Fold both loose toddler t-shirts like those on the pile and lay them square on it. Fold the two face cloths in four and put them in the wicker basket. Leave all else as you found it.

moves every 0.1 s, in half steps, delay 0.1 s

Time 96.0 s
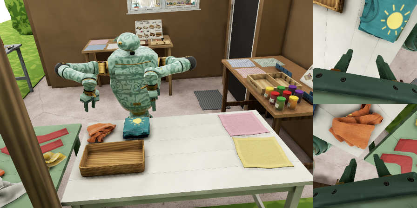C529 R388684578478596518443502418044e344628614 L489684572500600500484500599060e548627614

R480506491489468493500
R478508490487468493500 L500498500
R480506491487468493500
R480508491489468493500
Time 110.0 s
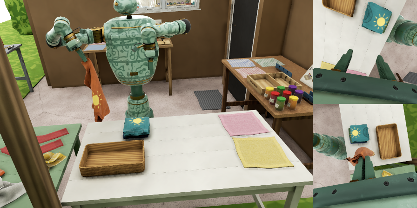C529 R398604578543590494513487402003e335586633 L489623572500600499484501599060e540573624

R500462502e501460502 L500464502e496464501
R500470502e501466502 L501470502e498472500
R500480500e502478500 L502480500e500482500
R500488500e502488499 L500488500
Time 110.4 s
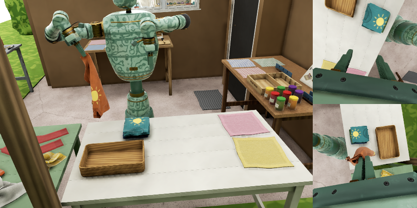C529 R398597578543590494513487402003e335578634 L489615572500600499484501599060e539565624

L500496500502500500500
hold
L500498502
hold
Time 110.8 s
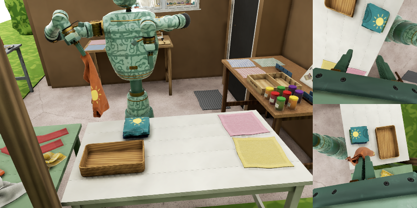C529 R398596578543590494513487402003e335577634 L489615572500600500484500599060e539564624

hold
hold
hold
hold
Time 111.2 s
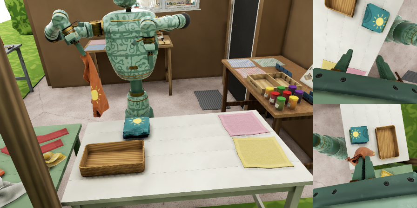C529 R398596578543590494513487402003e335577634 L489615572500600500484500599060e539564624

hold
hold
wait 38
B501502500
B503509500
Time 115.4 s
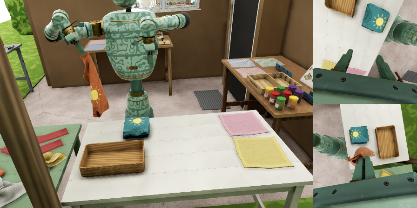C529 R398596578543590494513487402003e335577634 L489615572500600500484500599060e539564624

B507518500
B511528500
B514537501
B517545501
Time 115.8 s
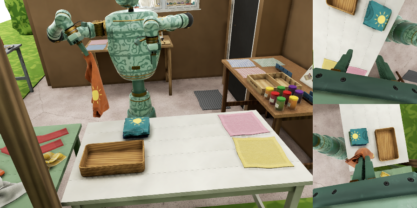C529 R405596576543590494512487402003e342577632 L495615570500600500484500599060e546564622

B520551501
B522556500
R502498499502500500500 B523559500
B524562501
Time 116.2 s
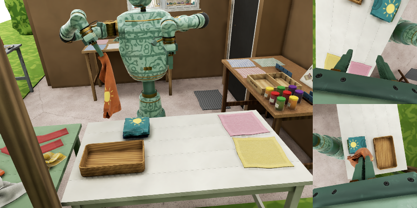C529 R428596568543590494513487402003e365577624 L519615563500600500484500599060e569564615

B524562501
B524562501
B522558501
B521555501
